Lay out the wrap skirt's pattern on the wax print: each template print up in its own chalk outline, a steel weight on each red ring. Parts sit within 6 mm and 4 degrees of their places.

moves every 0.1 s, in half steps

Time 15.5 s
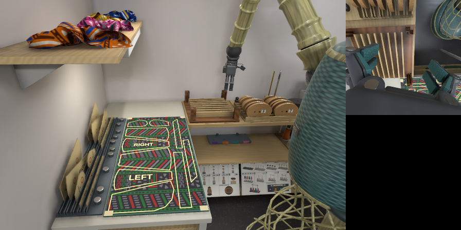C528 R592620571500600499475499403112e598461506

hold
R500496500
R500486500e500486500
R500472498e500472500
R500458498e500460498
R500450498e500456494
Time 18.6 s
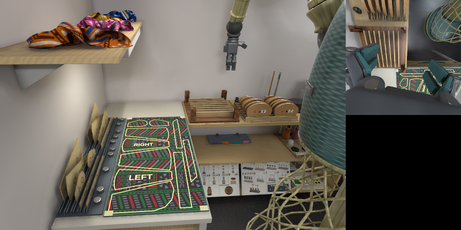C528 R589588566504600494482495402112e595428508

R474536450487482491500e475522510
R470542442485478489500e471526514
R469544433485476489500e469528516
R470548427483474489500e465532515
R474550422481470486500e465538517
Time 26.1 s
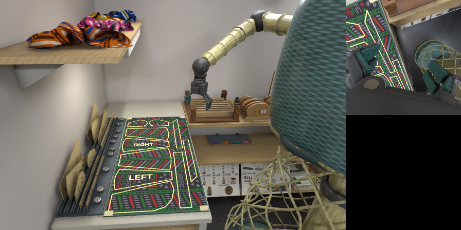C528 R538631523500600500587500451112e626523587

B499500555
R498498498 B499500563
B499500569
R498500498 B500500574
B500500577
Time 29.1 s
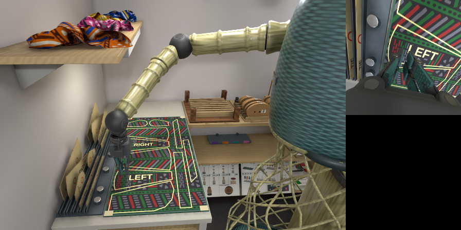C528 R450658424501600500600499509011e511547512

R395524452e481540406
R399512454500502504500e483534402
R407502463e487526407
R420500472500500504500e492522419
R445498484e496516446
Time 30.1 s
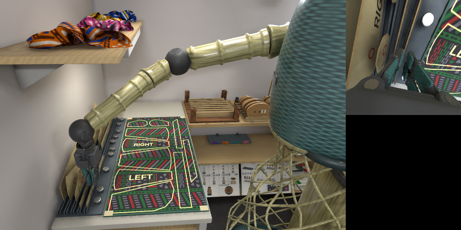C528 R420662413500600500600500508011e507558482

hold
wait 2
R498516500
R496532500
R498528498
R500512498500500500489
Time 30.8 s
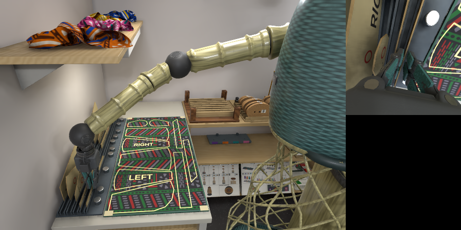C528 R419666412500600500600500508011e508561479

hold
R502500500
hold
R500498500
R500486500
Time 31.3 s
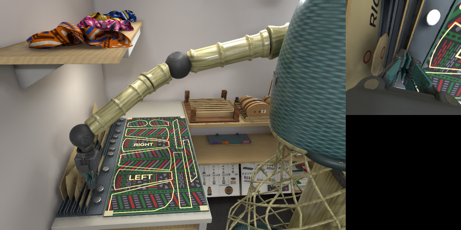C528 R419666412500600500600501508002e508561479

R500472500
R502460502e496478520
R508458503
R517470511500504500500
R529486520500510498500
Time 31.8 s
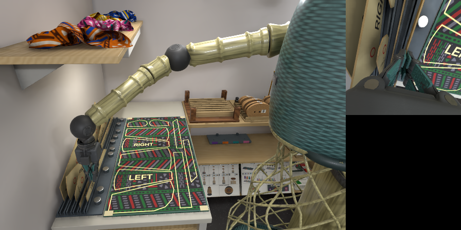C528 R422658414499600500600501505002e507554485

R544498529498522496500
R553500536498536494500e509490567
R559500541499548492500e513492571
R561500541499554490500e517492571
R561500543497558490500e518492574
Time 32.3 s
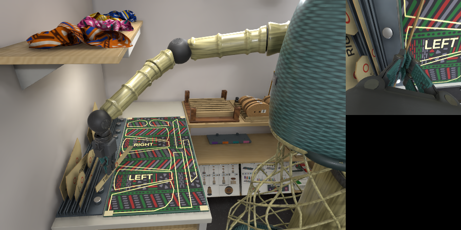C528 R437657424504600498594496467002e509551503

R563500543497560490500e522492576
R563500543495560492500e524492576
R563500543495560492500e526492574
R561500545495558492500e534494581
R563500545492558493500e536496581
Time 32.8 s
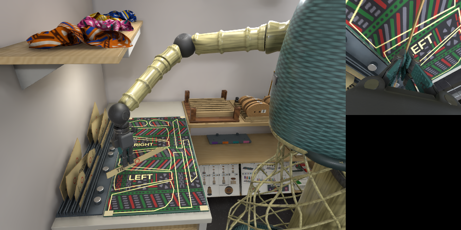C528 R454658436506599490562488422002e516548524

R563500545492560493500e540494581
R563500545492560493500e544496580
R565504543492558495500e548500578
R567502543492558497500e552498578
R567504545492560497500e556496579
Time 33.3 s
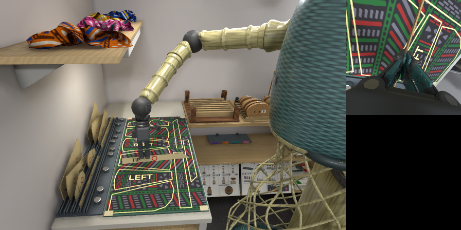C528 R471658448501598480511480403002e529546546

R567506543490558497500e560500577
R567508543490558499500e565508573
R567510541492558501500e567512569
R569508541494560502500e571518566
R569508541494560502500e577526564
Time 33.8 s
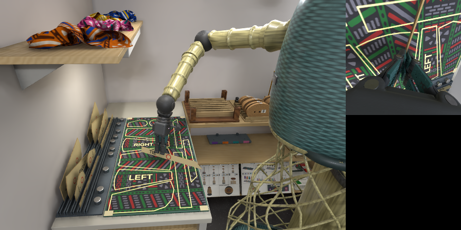C528 R489660460487596475459472413002e546549566

R569510539492558503500e582532560
R569512537494558504500e584542555
R569512537494558504500e588548549
R567510537496560506500e589550543
R569510535495560508500
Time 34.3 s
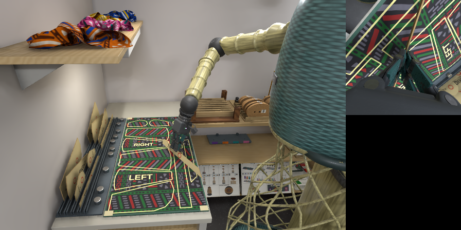C528 R508662470470594481421465450002e570560580

R568510533497558508500
R562510531497556508500
R558512531498552506500
R544510523500540504500
R529508514502526504500
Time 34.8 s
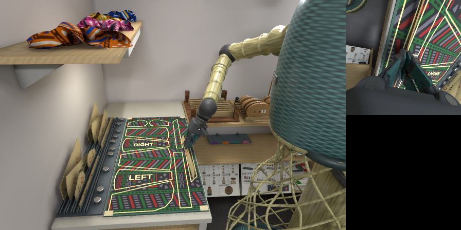C528 R523665478460591495409459489002e588570586

R516506505500514502500e520522498
R506504500500504500500e520520500
Re516518499
hold
Re508508499
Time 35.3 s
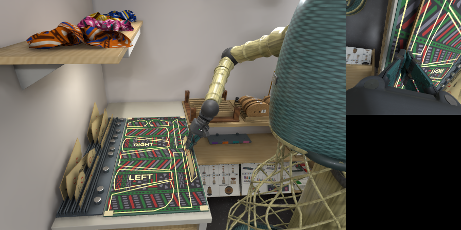C528 R524666479459591496409459493002e592575586

hold
hold
hold
hold
R498504496
R496508494
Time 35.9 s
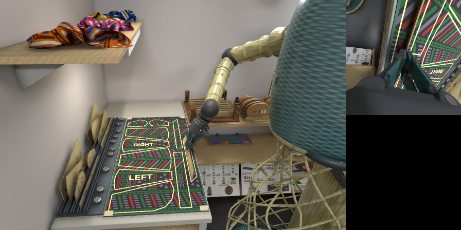C528 R524666478459591496409459493002e593576585

R496508494
R498506498500500500510
R500502498500500500509
hold
hold
R500500500
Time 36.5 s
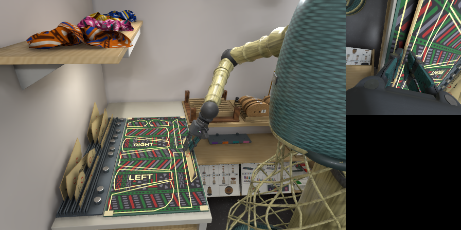C528 R523667478459591496409459493015e592577585

R502502500
R506502500
R508502501
R508504501
R514502499
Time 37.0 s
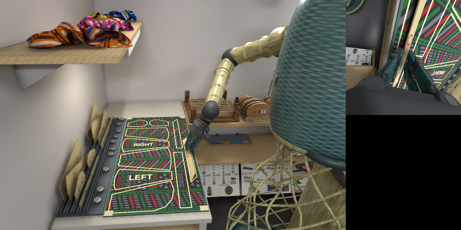C528 R525668478459591496409459493015e593577585

R520500500
R522494502
R522488502
R518480501
R510478499
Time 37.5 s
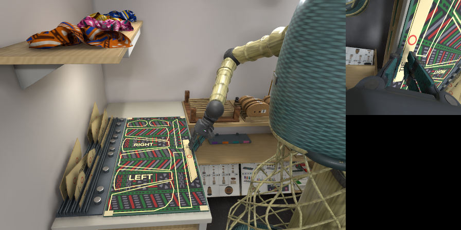C528 R530666478459591496409459493015e596576587

R500484498
R492492495500500500497
R471492486500500498500
R450488478500500494500
R420486466501500490500
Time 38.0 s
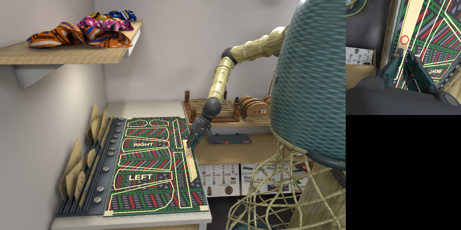C528 R525662476460592496409460493012e590575585

R399484456501500488500e403506454
R388484449501500486500e396506446
R388484449501500486500
R386480449501500488500
R384480449501500488500e401492432
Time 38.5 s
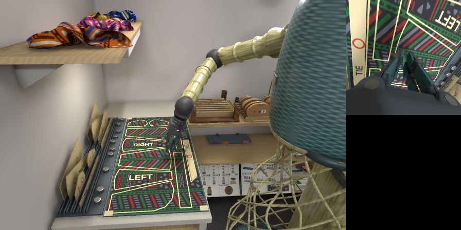C528 R496658463472596497404472492012e562575570

R384482449501500488500e407494427
R386484449501500488500e412494423
R386482449501500488500e416492419
R388484449501500488500e420492416
R386486449501500488500e423490410
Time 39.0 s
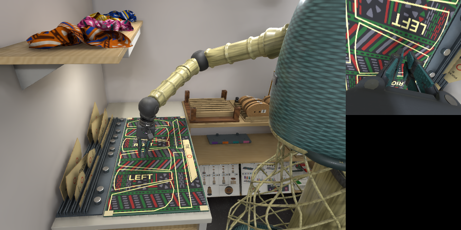C528 R464654450484599498402484492012e539573548

R386492449501500488500e427494402
R385496451501500490500e432498394
R383496451501500490500e435494387
R387498451503500490500e439494377
R389500453502500494500e446492373
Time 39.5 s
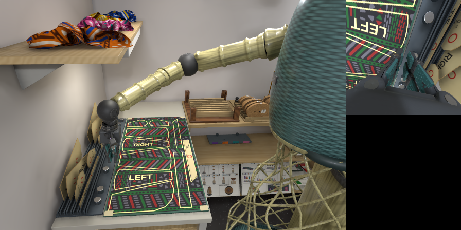C528 R433653436497600499400497492012e520571518

R399500460500500496500e457492380
R412498471e468492393
R441500485
R468500496
R486500501
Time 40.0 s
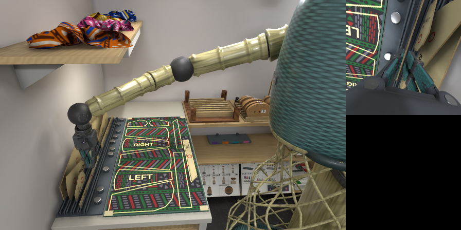C528 R413653429500600499400500492012e512569493

R492500501
R494502502
hold
hold
hold
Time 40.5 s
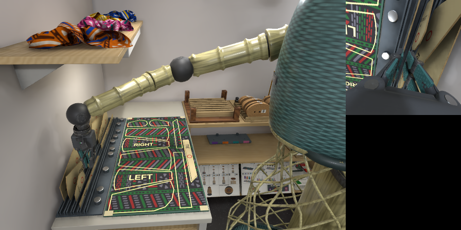C528 R412653429499600499400499492012e512569492

hold
R502520502502502500500
R502540502
R502558500e504532474
R500562500e508534473
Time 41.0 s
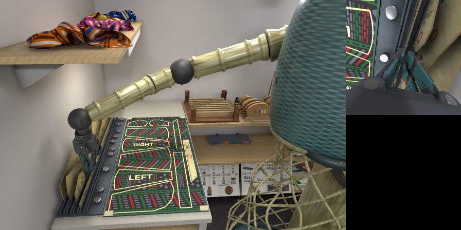C528 R412659429499600500400499493012e512572489

R502548500
R500522500500500500488
hold
hold
hold
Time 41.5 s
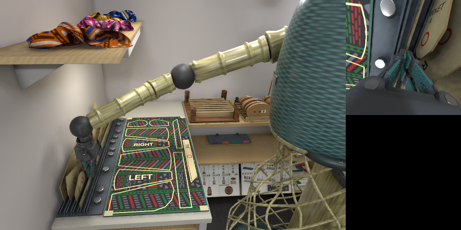C528 R412667429499600500400499492002e513575486

R500498500
R500486500
R502472500
R504460502
R511458509e497484536
